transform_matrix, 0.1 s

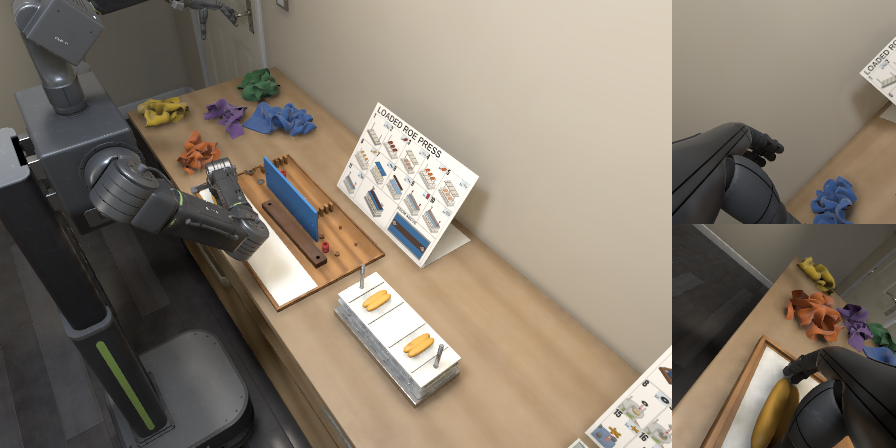R 345 163 21, 0 0 -100, 17 99 0, 81, tips 12 -10 103, 20 90 104, 5 90 105, -8 34 55, -18 32 50. L 512 347 452, 20 -2 -98, -98 9 -20, 81, tips 13 10 103, 18 -89 104, 3 -90 105, -11 -90 102, -24 -88 86. Base. Camera 10 -1002 1082, 39 58 -71, 83 -55 0
right matrix: -0.985 0.171 -0.001 0.345 0.171 0.985 -0.004 0.163 0.000 -0.004 -1.000 0.021; gripper: 0.081; thumb: 0.012 -0.010 0.103; index: 0.020 0.090 0.104; middle: 0.005 0.090 0.105; ring: -0.008 0.034 0.055; little: -0.018 0.032 0.050
left matrix: -0.097 -0.976 0.196 0.512 -0.995 0.094 -0.023 0.347 0.004 -0.197 -0.980 0.452; gripper: 0.081; thumb: 0.013 0.010 0.103; index: 0.018 -0.089 0.104; middle: 0.003 -0.090 0.105; ring: -0.011 -0.090 0.102; little: -0.024 -0.088 0.086
base: 0.000 0.000 0.000

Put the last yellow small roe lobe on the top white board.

right matrix: -0.985 0.171 -0.001 0.345 0.171 0.985 -0.004 0.163 0.000 -0.005 -1.000 0.021; gripper: 0.072; thumb: 0.012 0.000 0.105; index: 0.020 0.081 0.106; middle: 0.005 0.082 0.105; little: -0.017 0.032 0.049
left matrix: -0.097 -0.976 0.196 0.512 -0.995 0.095 -0.023 0.347 0.003 -0.197 -0.980 0.452
